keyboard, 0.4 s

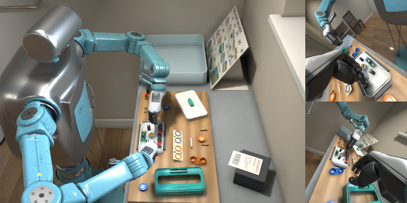R -60 937 692, 2 97 25, 47 -23 86, 19, tips 15 30 124, 24 64 125, 6 64 126. L -41 972 930, 0 100 0, 14 0 99, 3, tips 15 -36 124, 24 -55 126, 6 -53 124. Base. Camera 1067, -3 68 73, 100 5 0

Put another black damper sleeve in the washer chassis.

L> d1 f15 w3 k3 j3 x3
